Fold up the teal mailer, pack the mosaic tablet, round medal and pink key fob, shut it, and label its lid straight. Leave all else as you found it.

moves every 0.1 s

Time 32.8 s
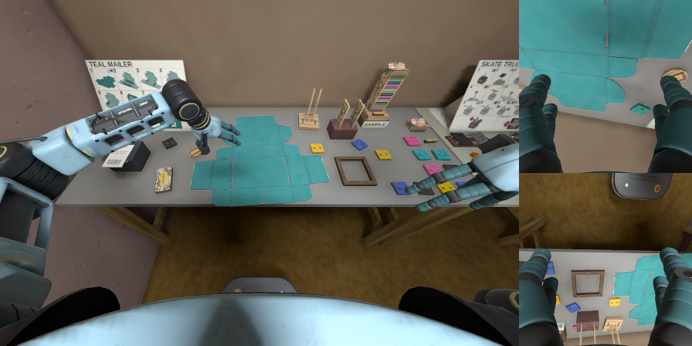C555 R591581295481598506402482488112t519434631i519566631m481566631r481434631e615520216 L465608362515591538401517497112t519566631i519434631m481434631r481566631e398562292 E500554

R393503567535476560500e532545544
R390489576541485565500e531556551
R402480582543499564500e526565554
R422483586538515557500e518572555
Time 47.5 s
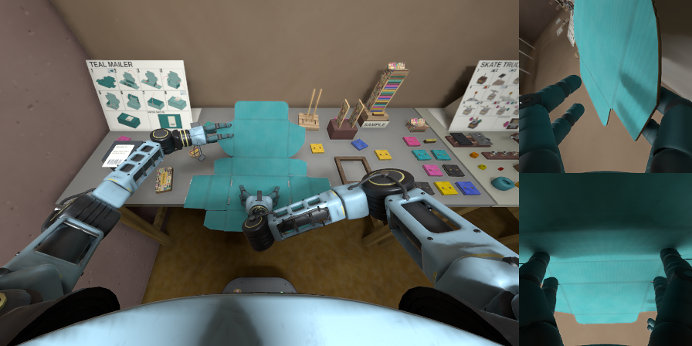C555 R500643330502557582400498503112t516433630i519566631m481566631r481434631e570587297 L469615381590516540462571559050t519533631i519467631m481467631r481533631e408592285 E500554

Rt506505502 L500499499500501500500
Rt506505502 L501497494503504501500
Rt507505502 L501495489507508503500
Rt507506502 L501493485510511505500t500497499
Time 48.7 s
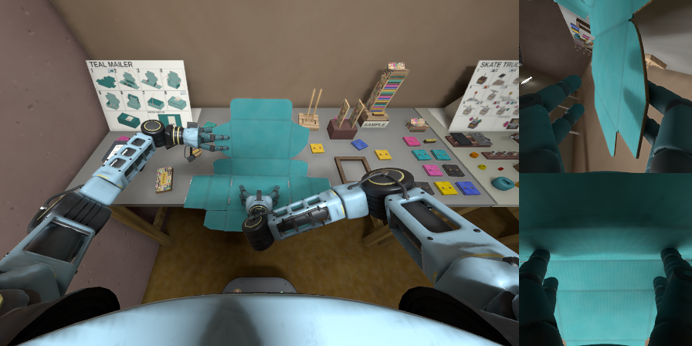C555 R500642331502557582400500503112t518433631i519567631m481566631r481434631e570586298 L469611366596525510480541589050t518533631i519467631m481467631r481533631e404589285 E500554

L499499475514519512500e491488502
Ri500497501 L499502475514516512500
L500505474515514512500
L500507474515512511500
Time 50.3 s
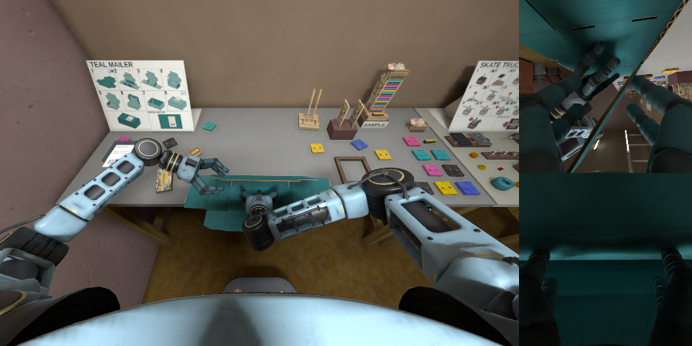C555 R500642331502557582400500502112t519433631i519567631m481566631r481434631e570586298 L467625331584554492516491598050t519533631i519467631m481467631r481533631e390591267 E500554

L500515485e545560471
L499506498499499501500e546550484
L498495513494496500500
Ri500494502 L498485525491494500500t500497500i500502500m500502500r500498500
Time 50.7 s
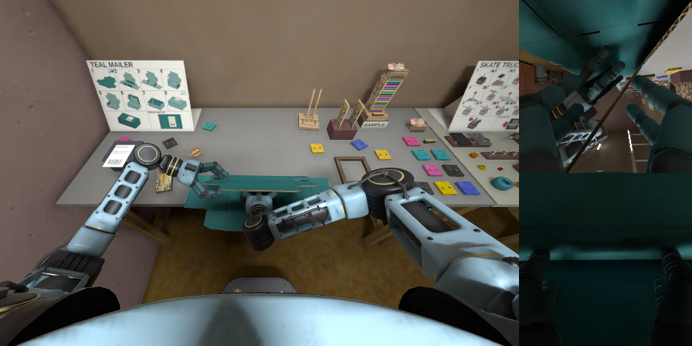C555 R500642331502557582400500502112t519433631i519567631m481566631r481434631e570586298 L467626331584554492515490598051t519534631i519467631m481466631r481533631e402606261 E500554

L498480532490494500500t500495499i500507499m500507499r500493499
Rt506510502 L496483537491494500500i500509499m500509499r500491498
L494491540491494500500t499500500i500498500m500499500r500502500
Ri500493502 L492498542492495500500t500502501
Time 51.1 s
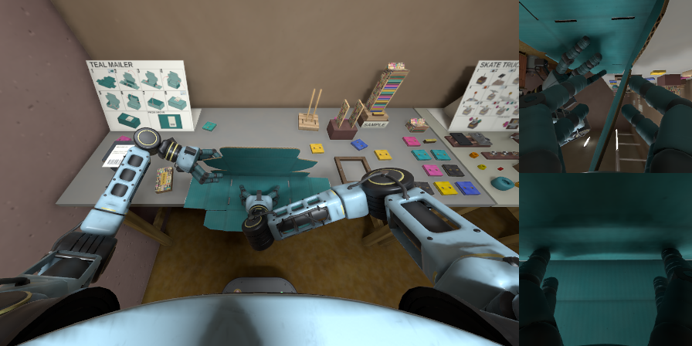C555 R500642331502557582400500502112t519434630i519567631m481566631r481434631e570586298 L465621342584553492509500600045t518532631i519471631m481471631r481529631e406604270 E500554

L491503542492495500500
Rt506510503 L488508539492495500500
Ri500492503 L486514534492494499500
L485519530491494499500
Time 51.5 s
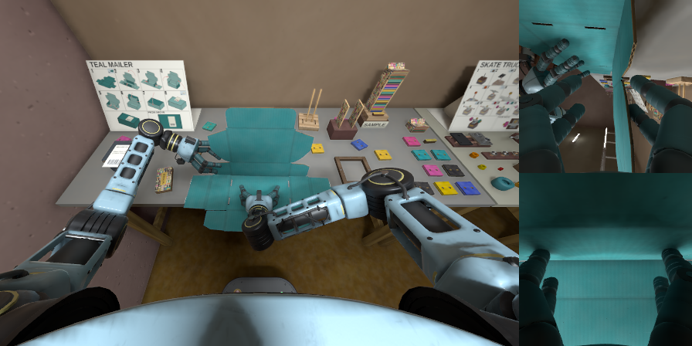C555 R500642331502557582400500503112t519434630i519567630m481566631r481434631e570586298 L462624353585551491505509599050t519534632i519467631m481468631r481533631e411599281 E500554

Rt506510504i500491503 L485520526492494498500
L489516518494495499500
hold
Ri500491503
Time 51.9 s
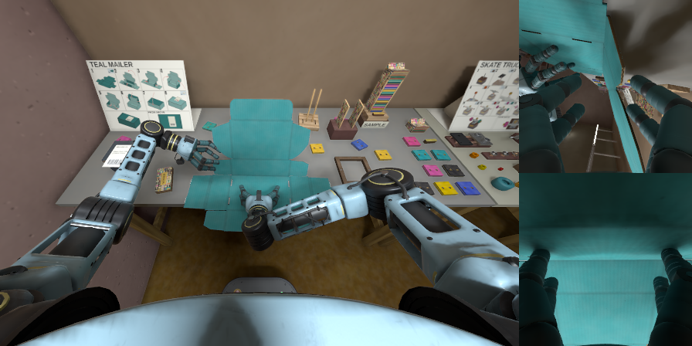C555 R500642331502557582400500503112t519433631i519567630m481566631r481434631e570586298 L459628359587549492500516599051t519534632i519467631m481468631r481533631e415595287 E500554

hold
Rt506511503i500491504
L500500501
R502510499497500500500 L498500499500500501500t500502499i500497500m500497500r500502499
R504500501490500500500t505511503i500490504 L488497489501500504500r500502499
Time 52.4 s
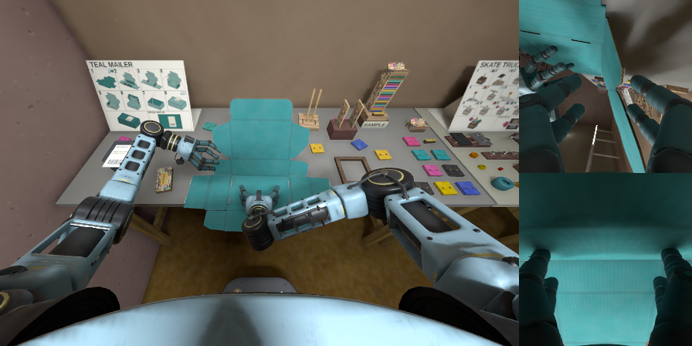C555 R500642331502557582400500503112t519434631i519567631m481566631r481434631e570586298 L458628359586550493500516599051t519534631i519467631m481467631r481534631e414595287 E500554

R507489503481500500500 L479493476503500508500i500498500r500502500
R510487506475499501500i500489504 L481490458506500515500
R512488508472499501500 L492487443508500521500
R513493508471498501500t498496499i500502499 L505488432510500525500
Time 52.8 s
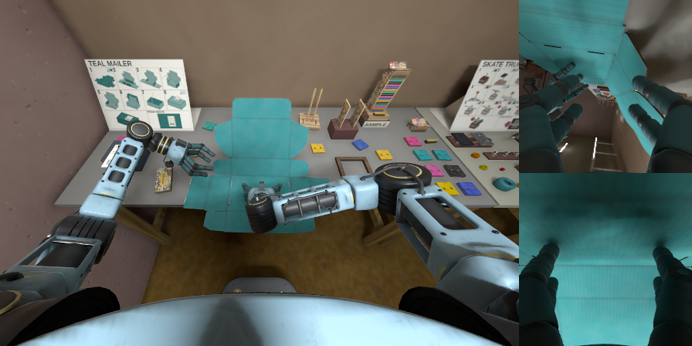C555 R503640331502574567400501502098t523444634i519558634m481566631r481434631e576582297 L453626348579561496497510599055t519536631i519465631m481465631r481536631e405599274 E500554

R514498509471498500500t496491497i500507497 L515491428510500527500
R514501510471498500500t496491497e513485502 L525500432510500527500
R514502511471498500500i500505498e508486503 L533509436510501527500
R514503511470498501500 L538516440510501527500
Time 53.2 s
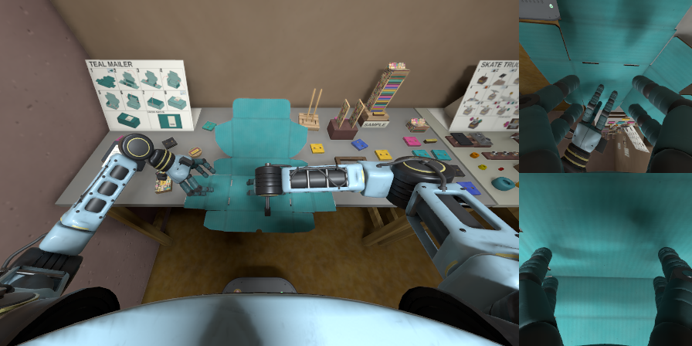C555 R507640334502591541400502499112t519435631i519565632m481566631r481434631e580577299 L458626328557582505495498600055t519536631i519465631m481465631r481536631e394599259 E500554

R514504510470498501500t499499500 L541519441510501527500
R514504510470498501500 L542519441511500527500
R513505509472498500500 L542519441511500526500
R510511506479498500500 L540520445513499525500
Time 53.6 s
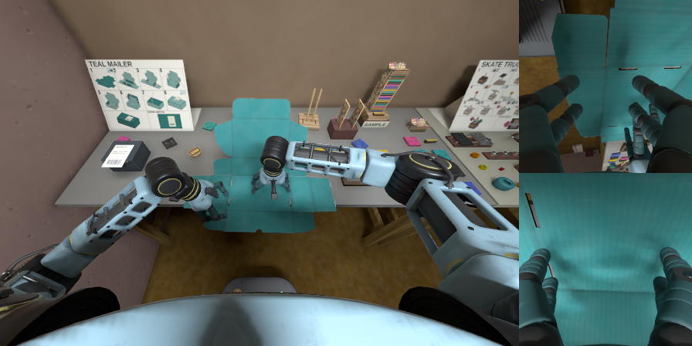C555 R511642337501599510400501497112t519434631i519566631m481566631r481434631e580575299 L469632310531594515498485599055t519536631i519465631m481465631r481536631e395601256 E500554

R506517502 L537523450515498524500
R504516500 L530527464521497519500
R502511499 L523531477526497514500
L517536487531497510500
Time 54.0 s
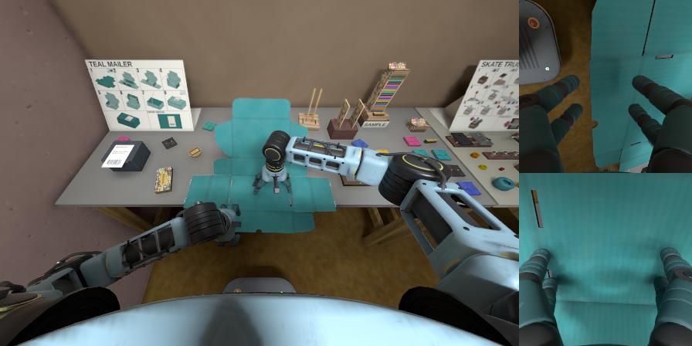C555 R513645338500600500400500496112t518434631i519567631m481567631r481434631e577577300 L479640298509594534500466594055t519536631i519465631m481465631r481536631e404608256 E500554

L514537494531498508500
L510525506524499505500
Rt500501500i500499500 L507510517
L503501519
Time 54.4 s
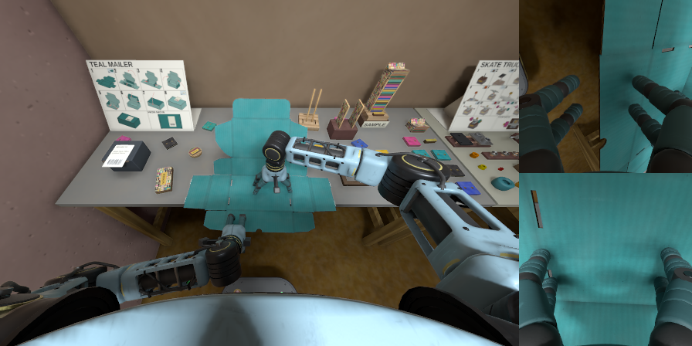C555 R513646338500600500400500496112t518433631i519567631m481567631r481434631e577577300 L482649300502581558501442581055t519536631i519465631m481465631r481536631e407611254 E500554

hold
hold
hold
Rm500499501
hold
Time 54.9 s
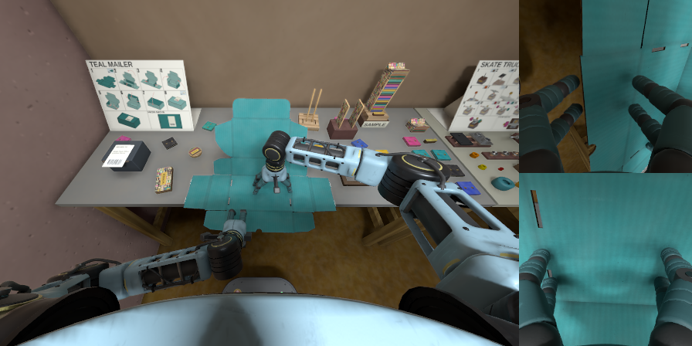C555 R513646338500600500400500496112t518434631i519567631m481567631r481434631e577577300 L482649303502580560502440580055t519536631i519465631m481465631r481536631e407611255 E500554

Ri500498501m500498501
hold
Rt500501501 L500500500
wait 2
R501507500 L499492502497500501500e502501501
R501508501t500502501r500501501 L498484503493500501500
Ri500498501m500498500 L497476503489500501500
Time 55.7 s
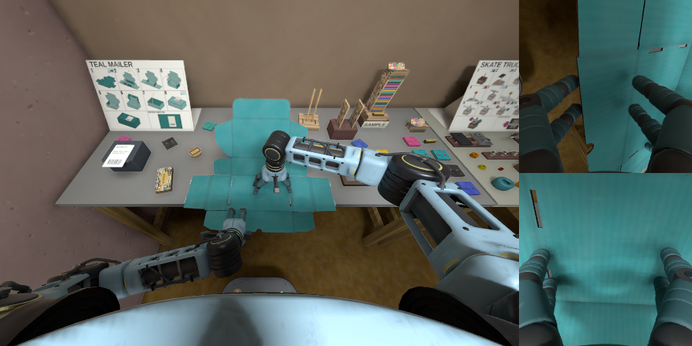C555 R513646338500600500400500496112t519433631i519566631m481566631r481433631e577577300 L482647303502582558502442582055t519536631i519465631m481465631r481536631e407611255 E500554

L497474504488500500500
L498474507488500500500
L499476511489500500500
R502508500t500503500m500498501r500502500 L500476514490500500500
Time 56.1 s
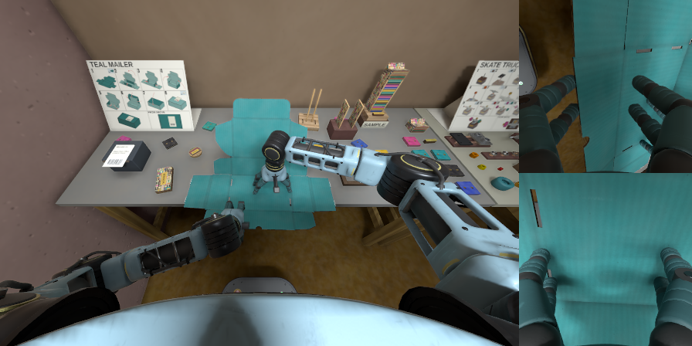C555 R513646339500600500400500496112t519433631i519566631m481566630r481433631e577577301 L481640305501588547502453588057t519536631i519462631m481462631r481536631e410611260 E500554

L501476517490501500500i500503500m500503500
L501476525489501496500i500504500m500504500
Rt500502501 L500476534488502492500i500505500m500505500
Rr500502501 L500480542489502491500m500506500
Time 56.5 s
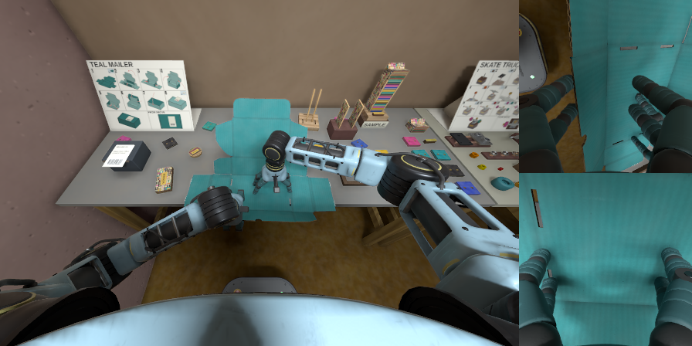C555 R513646339500600500400500496112t519434630i519567631m481567630r481434631e577577301 L481633311504593536502464593058t519536631i519461631m481461631r481536631e413610266 E500554

R501508500i500497502m500497502 L500486547491501492500i500506500m500507500e511494522
Ri500496502 L501496550493501495500i500506500m500508500e514494523
L501504551494500498500i500507500e516494522
L501511544495500499500m500508499
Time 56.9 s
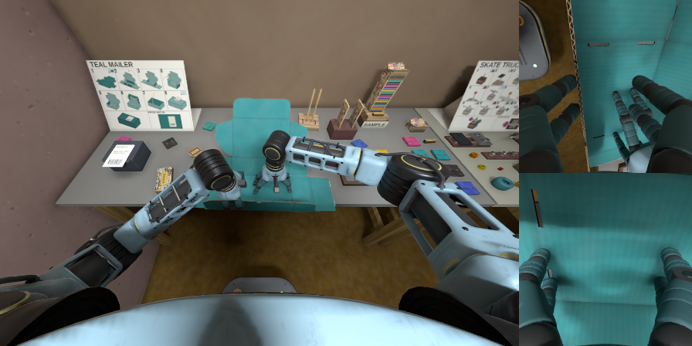C555 R513646339500600500400500496112t519434631i519567631m481567631r481434631e577577301 L482630325511596527501473596056t519536631i519463631m481464631r481536631e417608273 E500554

Rt500502501m500496501 L501514534497500500500i500506499
L501515525498500500500
Ri500495501 L498513518499500499500i500506499
L490501504501500496500m500502500
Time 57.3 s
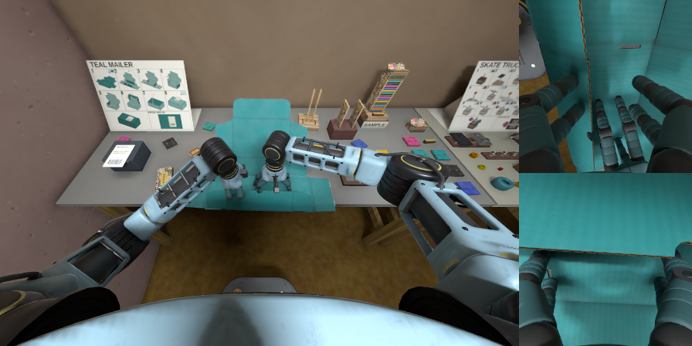C555 R513646339500600500400500496112t519434631i519567631m481566631r481434631e577577301 L482634334511597523501477597056t519536631i519464631m481468631r481536631e420607277 E500554

Rm500496502 L479489489503501493500m500501500
Rt499503502 L470486479503501490500
L466489474502502490500m500498500
Ri500495502r500502502 L465493473501502490500m500496500
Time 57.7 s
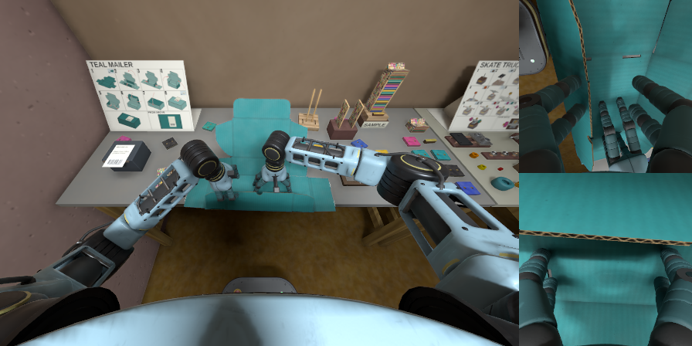C555 R513646339500600500400500496112t519433631i519566631m481566631r481434631e577577300 L475631330520595525500475597053t519536631i519467631m481468631r481536631e411607270 E500554

L465497474500502490500e459494456
L463502477499502490500i500502501e461490454
Ri500496502r500503501 L460507480497502489500i500501501e463487453
Rt499503501 L458511483496502489500i500500501
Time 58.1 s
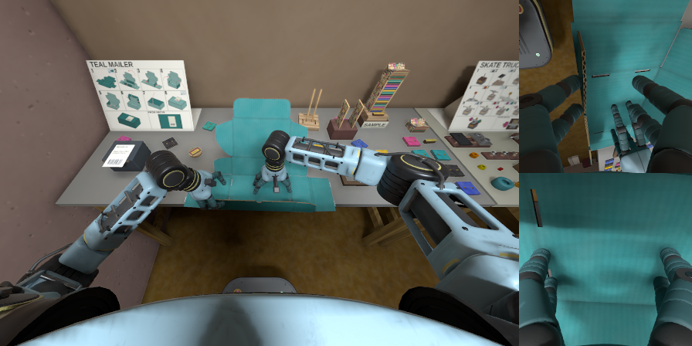C555 R513646339500600500400500496112t519434632i519566631m481566631r481433632e577577301 L464631322531592524499475597052t519536631i519468631m481465631r481536631e398605256 E500554

L460513488495502488500i500499500
Rr500503501 L472512502493502490500i500498500
Rt500503500 L487510517491503492500i500497500
L499508530490503493500
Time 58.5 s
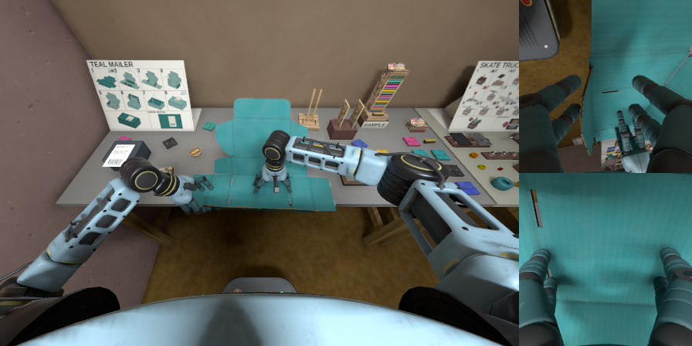C555 R513646339500600500400500496112t518434631i519566631m481566631r481433631e577577301 L454634321542589517499482598053t519536631i519466631m481464631r481536631e392601249 E500554

Rt500504500r500504501 L507507535489503495500
Rm500496501 L515506533489502499500m500502501
L522504528488502504500
Ri500495502r500504501 L528503524488502508500
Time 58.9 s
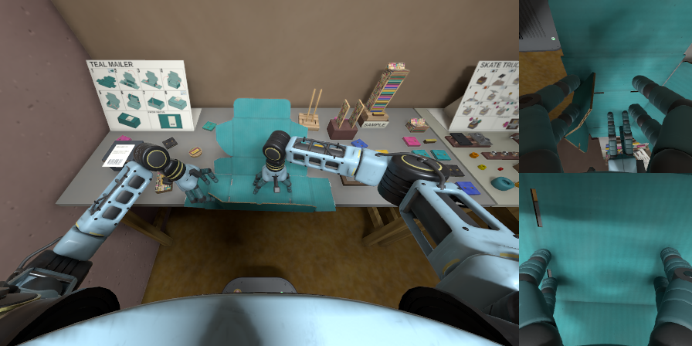C555 R513646339500600500400500496112t519435630i519566631m481566631r481433631e578577300 L457636331545589504501495600054t519536631i519465631m481462631r481536631e399603262 E500554

Rt500502502 L531503521488503510500m500503500
L532503514490502510500m500503500
L532503506491502510500
L532503499493501510500m500504500
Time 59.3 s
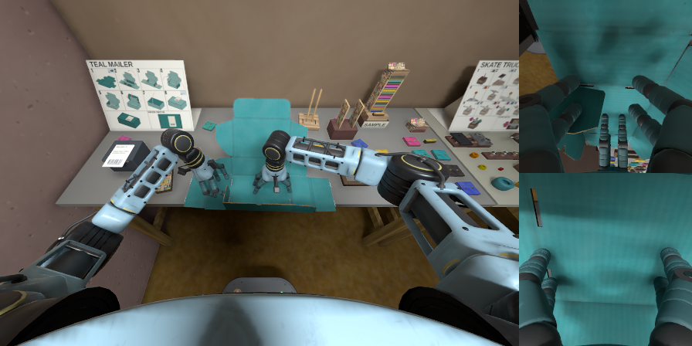C555 R513646338500600500400500496112t519434631i519566631m481566631r481434630e577577300 L466638335536593492504507600055t519536631i519465631m481464631r481536631e409602275 E500554

L531504494493502510500
Rr500504502 L529506488493501509500
Rm500496502 L525507481493501508500e513498511
L523508476494501507500m500499500e508499506
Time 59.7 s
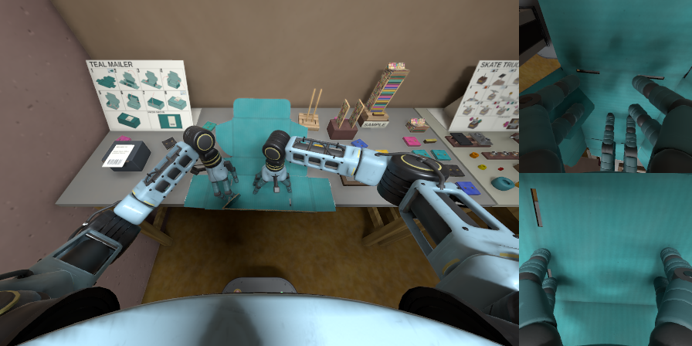C555 R513646338500600499400500496112t519434631i519566631m481566631r481434631e577577300 L474639332526595484505515599055t519536631i519465631m481467631r481536631e416602280 E500554

Rr500505502 L519506476495501506500e503496506
Rt499502501m500495502 L506493490498501503500m500498500e494490508
Ri500494502 L491478505501500499500m500497500e485485508
L478464513504499496500e473477506
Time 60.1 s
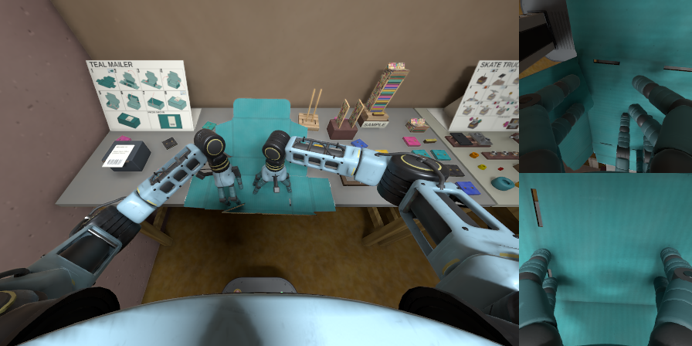C555 R512646339500600500400500496112t518434631i519566631m481566631r481434631e577577300 L477638327522596481505519598055t519536631i519465631m481467631r481536631e415600283 E500554

L469457513506499494500e466476501
L462460512507499493500m500497500
L455467513507499493500m500499500
L450476516507499493500
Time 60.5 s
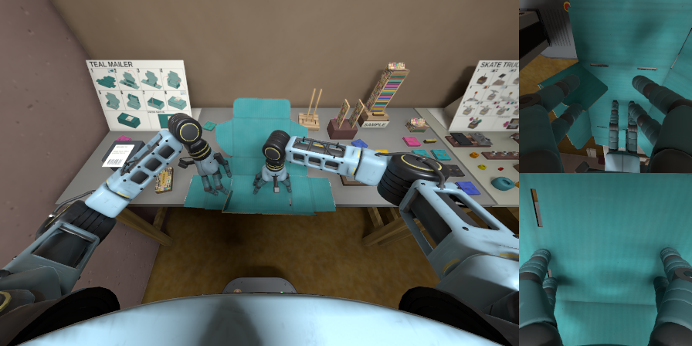C555 R513646339500600500400500496112t518434631i519566631m481566631r481434631e577577300 L467626332528595488505511599055t519536631i519465631m481464631r481536631e404593282 E500554

Rt500502501r500505502 L450482518506499494500
L462489514504499496500
L478494508
hold
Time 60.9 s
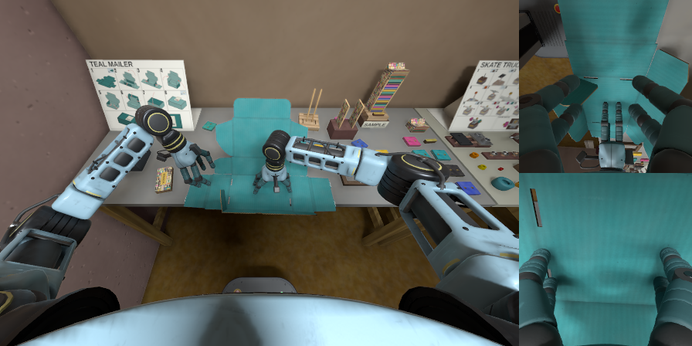C555 R513645339500600500400500496112t518434631i519566631m481566631r481433631e578577300 L454621336534594493504506600055t519536631i519465631m481464631r481536631e397590277 E500554

Rt500503501i500495502
hold
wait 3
L502500501
hold
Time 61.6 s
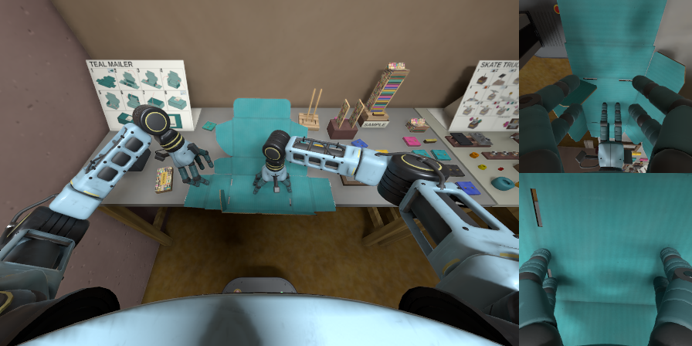C555 R513645339500600500400500496112t519434631i519566631m481566631r481434631e577577300 L453621337534594493504506600055t519536631i519465631m481464631r481536631e397589277 E500554

Rt500502500
Rr500506503
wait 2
R502508498500498500500t500502501 L498503504501499506500t500494501i500506500m500506500r500494500
R501508497500497500500 L495506509502499513500t500488501i500512500m500512500r500488500
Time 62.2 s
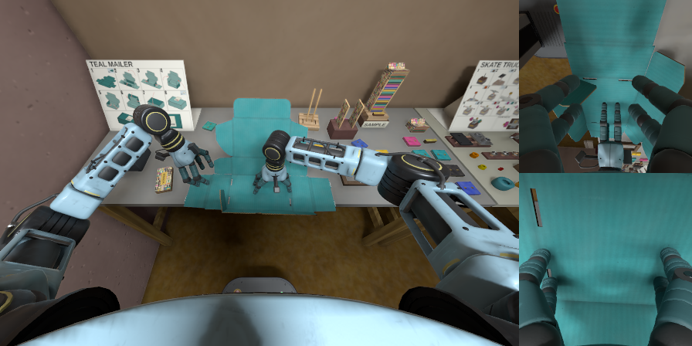C555 R513645339500600500400500496112t519434631i519566631m481566631r481433631e578577300 L453621337533594494504506600053t519535631i519466631m481465631r481535631e397589278 E500554

R501508496500496500500 L493508513503499518500t500491500i500508500m500509500r500491500
R501508496499495500500r500507502 L492508515504499521500t500493499i500511498m500511498r500489498
L492508515504499522500t500497500i500504500m500504500r500496500
L492507514504499521500t500493498i500511497m500510497r500490497e511491517
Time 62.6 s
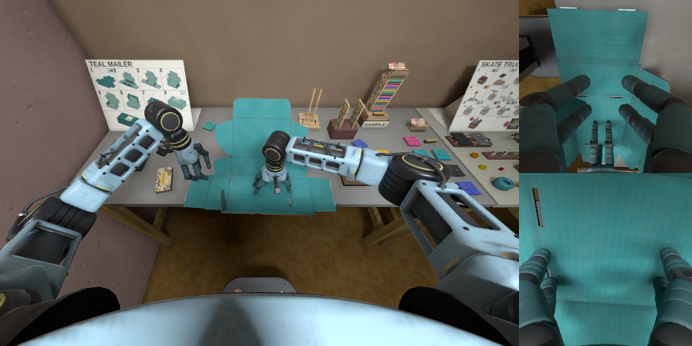C555 R513645338500600500400500493112t519434631i519566631m481566631r481433631e578577300 L450624341514599497502503600031t519524631i519477631m481477631r481523630e400588282 E500554

R501508497 L495505510503499516500t499500500i500501500m500500501r500500501e508492513
Rt499502501 Lt500501501i500498501
Rm500496501 L499501502t500502501i500496501m500497501
Rr500508502
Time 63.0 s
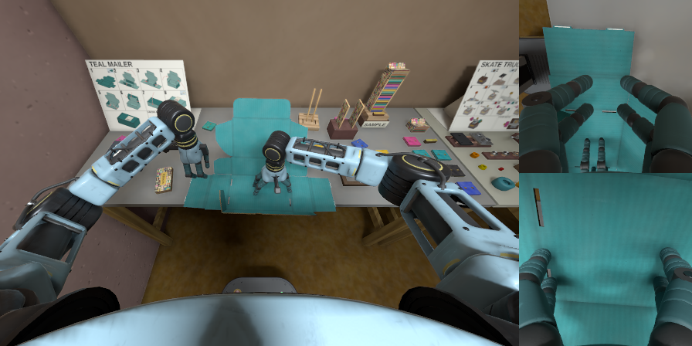C555 R513646338500600500400500492112t519434631i519566631m481566631r481433631e578577300 L448625343500600500501500600029t519523631i519478631m481478631r481522631e402586285 E500554

hold
hold
Rm500497502 L497506507495499495500
Rt500501502r500508503 L493512515490497490500
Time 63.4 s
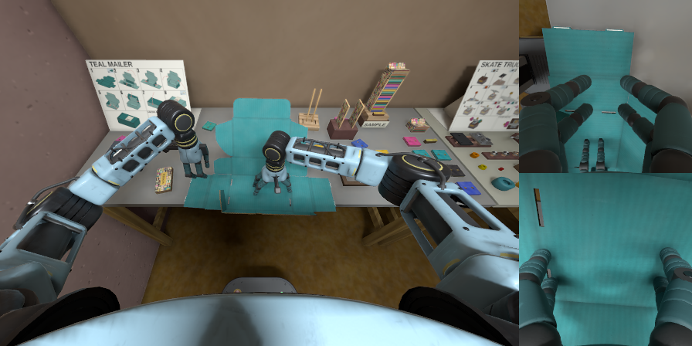C555 R513646338500600499400500492112t518434631i519566631m481566631r481434631e578577300 L448626344502600498500502600030t519523631i519477631m481477631r481523631e402586285 E500554

L490518522486496486500
Rt500501501 L488520525485495485500
L488521524485496484500
Rm500498501 L489523522486496485500
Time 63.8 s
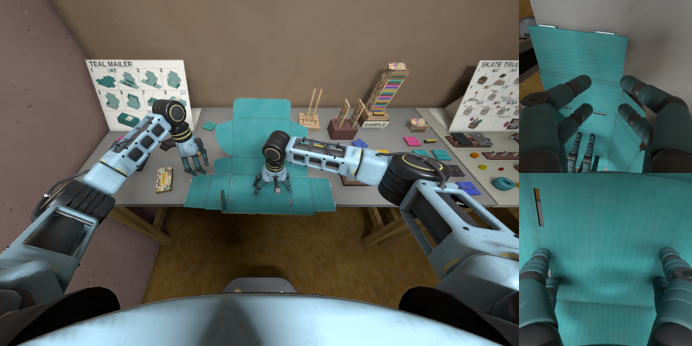C555 R513645338500600499400500492112t519434632i519565632m481565632r481435631e578577300 L445632351518597481497519598030t519523631i519477631m481477631r481523631e407585289 E500554

Rt500502500i500497501r500506502 L492532514489497489500
Rm500498500r500505502 L495538506494498493500
L498533495
Rt499502500 L499520488
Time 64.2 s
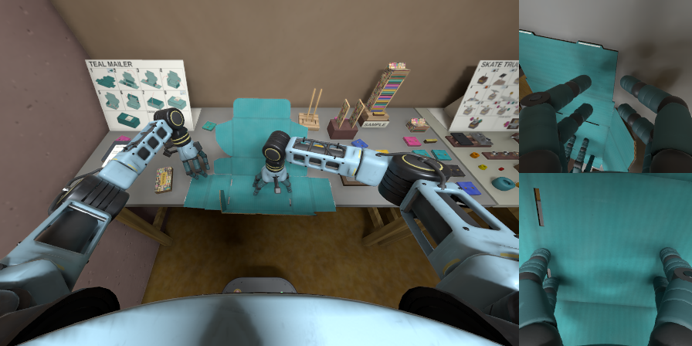C555 R512645337500600499400500492112t519434631i519566631m481565631r481435631e578577300 L443642353527593474497527596030t519523631i519477631m481477631r481523631e413586293 E500554

Rr500505502 L499509483
Rr500504502 L499502483
Rm500498501 L500493490
L501482499
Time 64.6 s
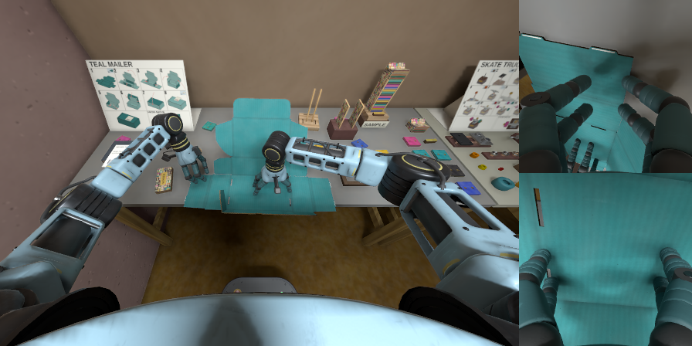C555 R512646338500600500400500492112t518434631i519566631m481565631r481435631e578577300 L443642349526593475497526596032t518525631i519477631m481477631r481523631e409588289 E500554

Ri500497501 L501472506
R501509498500499500500m500499501r500504502 L501467509
L501475507
Rt500501501 L501485504
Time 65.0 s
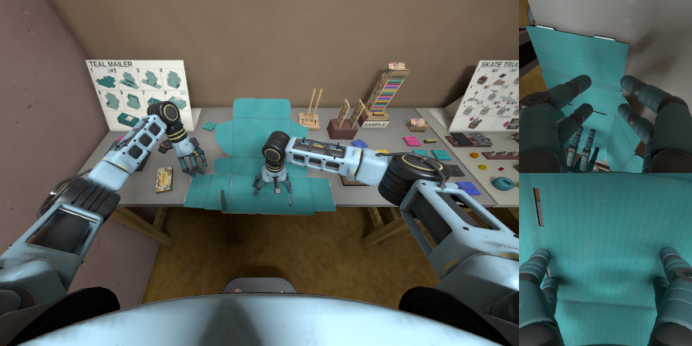C555 R512646338500600500400500491112t518434631i519566631m481566631r481435632e577577300 L443634352527593475497527596030t519523631i519477631m481477631r481523631e410585291 E500554

hold
Ri500498501r500503501
hold
hold
R502507498 L501518503
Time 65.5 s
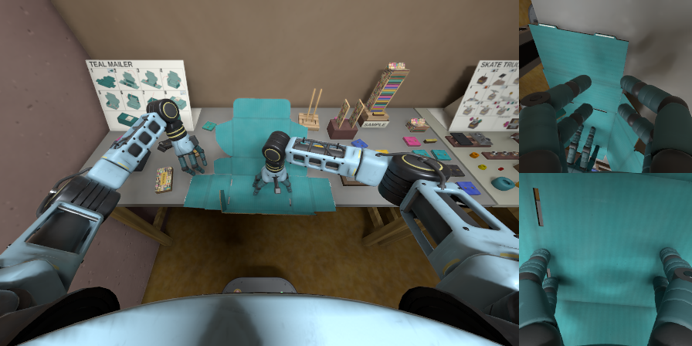C555 R512645338500600500400500491112t519434631i519566631m481565632r481435632e578577300 L443633352527593475497527596030t519523631i519477631m481477631r481523631e410585292 E500554

R502505498 L501533506
R501503498r500503501 L501537506
R501502498i500498501m500499500 L501528502
R501501498 L501515497
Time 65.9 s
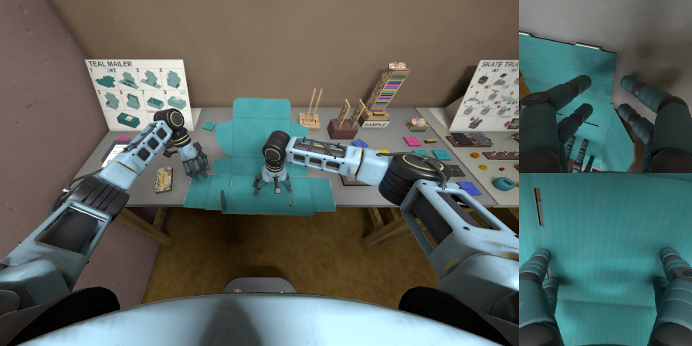C555 R513645337500600500400500491112t518434631i519566631m481566631r481435632e578577299 L443643353527593474497527596030t519523631i519477631m481477631r481523631e413586292 E500554

Rm500500499r500502501 L500506493
Rr500501500 L499504490
Rt500501500 L500503488
L500503486
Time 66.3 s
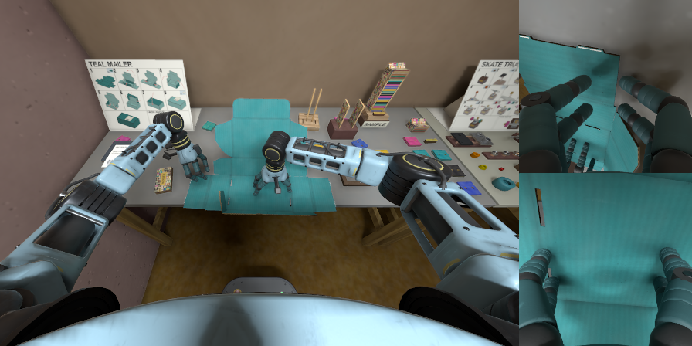C555 R513645337500600499400500491112t518435631i519565631m481566630r481435631e578577299 L443643351526593476497526597029t518522630i519477631m481477631r481523631e411587290 E500554

Rm500500501 L500503486t500501501
Ri500499500r500501500 L500503488
Rr500499500 L500501492t500502501
R500504499t501500500 L500493499
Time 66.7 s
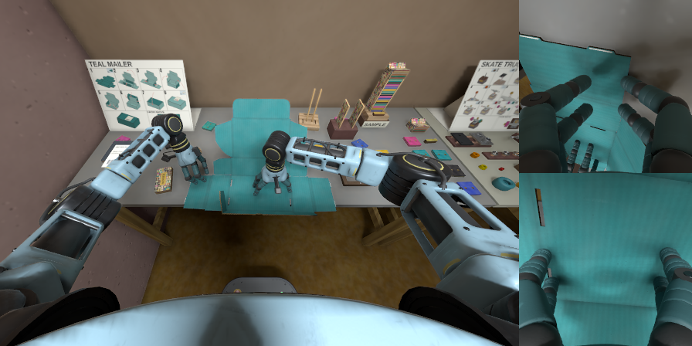C555 R513645337500600499400500491112t518435631i519566631m481566631r481435631e578577299 L443643349526593476497526597031t518524631i519477631m481477631r481523631e409589288 E500554

R500506498 L500483504t501501501
R500507498 L501472508t501500501
R501509498t499500500 L501467509t500499500
Ri500500501 L501474506
